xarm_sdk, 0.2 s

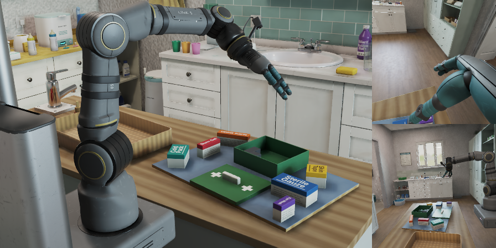R 408 -236 346, 47 -39 -79, -67 -74 -3, 81, tips 13 -10 103, 18 89 104, 3 90 105. Base. Camera -587 -741 657, 74 58 -34, 61 -79 -3
arm.set_servo_cartesian([408.2, -235.5, 346.3, -177.7, -37.4, -43.3])
arm.set_gripper_position(850)
arm.move_thumb(12.6, -10.3, 103.3)
arm.move_index(17.8, 89.0, 104.3)
arm.move_middle(3.4, 89.6, 105.3)
base.move(0.0, 0.0, 0.0)

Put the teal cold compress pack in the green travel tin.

arm.set_servo_cartesian([471.9, -152.5, 292.8, -179.3, -32.2, -24.3])
